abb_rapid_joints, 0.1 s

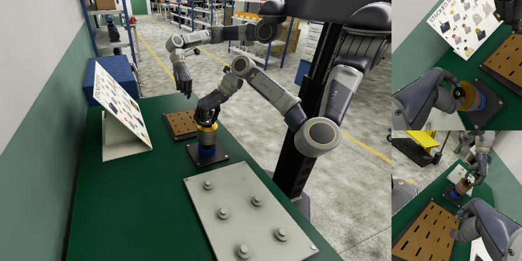R joints 58 81 -89 80 116 -76 -73, 478 -229 156, 0 0 -100, 0 100 0, 14, tips 15 27 124, 15 67 125, 6 43 74, -10 40 66, -21 39 59. L joints 24 55 -75 106 28 -90 52, 478 19 149, -1 0 -100, -97 23 1, 24, tips 17 -27 124, 24 -66 125, 6 -67 124, -9 -40 63, -21 -39 56. Torso joints 606. Base. Camera 745 612 564, -28 -77 -58, -94 35 -1
T_ROB_R: MoveAbsJ [58.0,80.9,-89.3,79.8,116.1,-76.3,-72.9], vmax, fine, tool0;
T_ROB_R: g_MoveTo 13.5;
T_ROB_R: Set_thumb [14.7,26.7,124.3];
T_ROB_R: Set_index [15.0,67.0,125.4];
T_ROB_R: Set_middle [6.2,43.5,74.3];
T_ROB_R: Set_ring [-10.0,39.9,66.1];
T_ROB_R: Set_little [-21.4,39.4,59.1];
T_ROB_L: MoveAbsJ [23.9,55.5,-74.6,105.7,28.1,-89.7,52.0], vmax, fine, tool0;
T_ROB_L: g_MoveTo 24.1;
T_ROB_L: Set_thumb [17.2,-27.4,123.7];
T_ROB_L: Set_index [24.4,-65.7,124.7];
T_ROB_L: Set_middle [6.5,-67.1,124.2];
T_ROB_L: Set_ring [-9.5,-40.4,62.7];
T_ROB_L: Set_little [-20.8,-39.2,56.5];
Set_torso [605.6];
Set_base [0.0,0.0,0.0];

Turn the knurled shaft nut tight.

T_ROB_R: MoveAbsJ [58.0,80.8,-89.3,79.6,116.1,-76.3,-73.0], vmax, fine, tool0;
T_ROB_R: g_MoveTo 13.4;
T_ROB_R: Set_thumb [14.6,26.9,124.3];
T_ROB_R: Set_index [14.8,66.9,125.4];
T_ROB_R: Set_middle [5.9,44.0,73.6];
T_ROB_R: Set_little [-21.4,39.7,59.2];
T_ROB_L: MoveAbsJ [31.7,57.1,-74.4,103.0,47.0,-75.4,19.8], vmax, fine, tool0;
T_ROB_L: g_MoveTo 9.5;
T_ROB_L: Set_thumb [17.6,-57.3,112.3];
T_ROB_L: Set_index [21.6,-50.7,120.2];
T_ROB_L: Set_middle [5.3,-51.6,118.7];
T_ROB_L: Set_ring [-10.0,-40.4,59.6];
T_ROB_L: Set_little [-20.8,-39.3,54.4];
Set_base [0.1,0.0,0.0];
